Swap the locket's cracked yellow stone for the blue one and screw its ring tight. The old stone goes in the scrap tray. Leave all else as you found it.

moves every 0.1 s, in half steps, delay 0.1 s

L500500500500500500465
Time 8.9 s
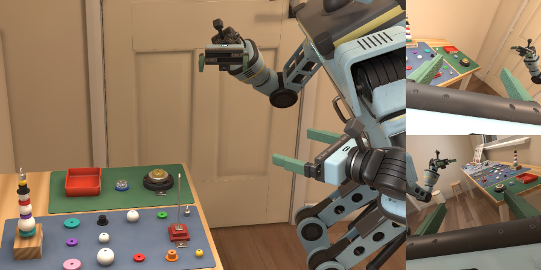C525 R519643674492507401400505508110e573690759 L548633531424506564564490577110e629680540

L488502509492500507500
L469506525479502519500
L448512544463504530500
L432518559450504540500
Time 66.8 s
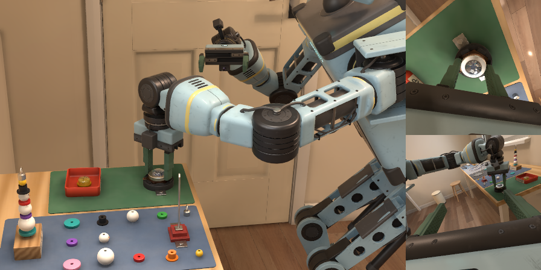C525 R519643674492507401400505508110e573690759 L479683590499600500578501438046e542634545

L502502501500602497500
L502502501500602497500
L502502501500604497500
L502502501500604497500
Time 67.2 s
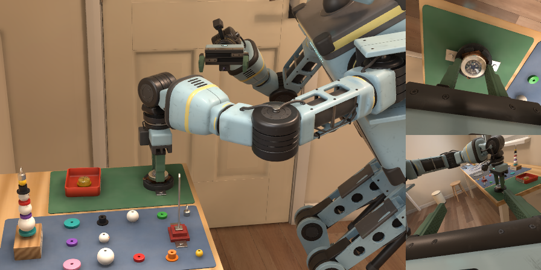C525 R519643674492507401400505508110e573690759 L479684590499600500513500401046e542633545

L502502501501600498500
L500502500501568498500
L500502500501528498500
hold
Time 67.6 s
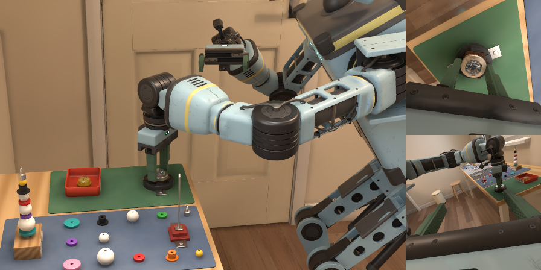C525 R519643674492507401400505508110e573690759 L479684590500600500455500411046e542632545

hold
L500502500500500500510
L500502500500500500508
L500500500500498500500
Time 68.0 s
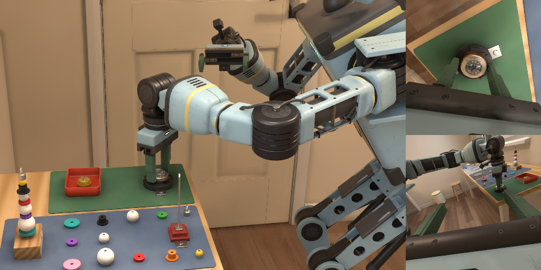C525 R519643674492507401400505508110e573690759 L479684590500600500454500411055e542632545

L500498500499464502500e497492500
L500498500499424502500
L500500500500402500500
L500502500500398500500
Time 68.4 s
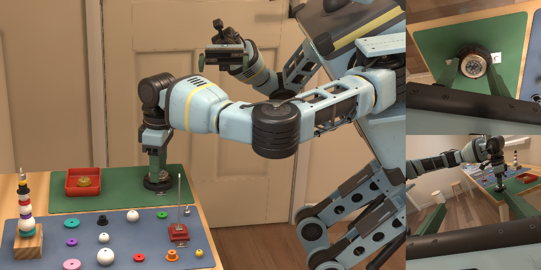C525 R519643674492506401400505508110e573690759 L479684590499600500490500401054e541631545

L500500500500398500500
L500498500499396502500
L501500498499396502500
L500502500500398500500
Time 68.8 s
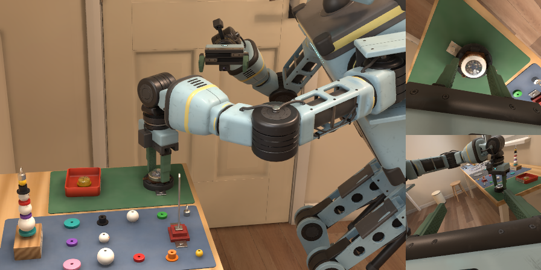C525 R519643674492507401400505508110e573690759 L479684590500600500570500428054e542633545

L500500500500396500500
L500498500499396502500
L500500500499398502500
L500500500500398500500e500500500
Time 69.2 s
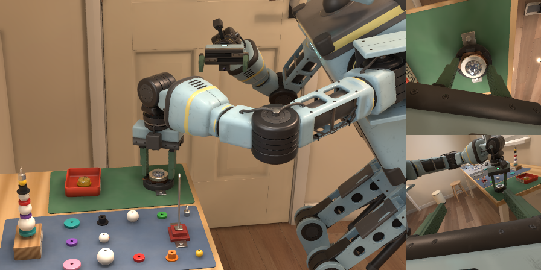C525 R519643674492507401400505508110e573690759 L479684590500600500599500488054e542634546

L500500500500396500500
L500500500499396502500
L500502500499398502500
L500500500499398502500
